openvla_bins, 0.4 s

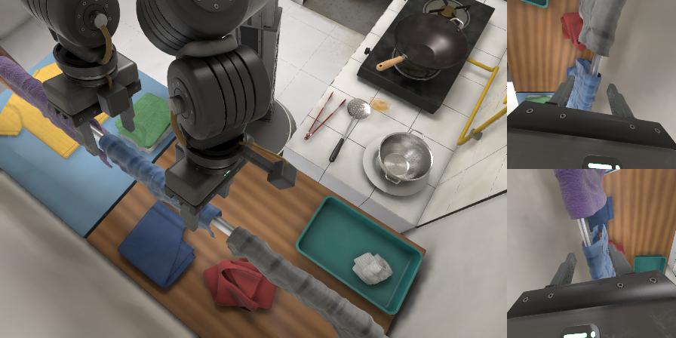R -230 -55 487, -17 59 79, 56 -60 57, 60. L -67 53 442, -17 59 79, -56 60 -57, 60. Base. Camera 1751, -1 -38 -93

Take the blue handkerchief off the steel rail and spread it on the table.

126 135 136 128 128 128 138 126 134 136 128 128 128 140 128 128 128
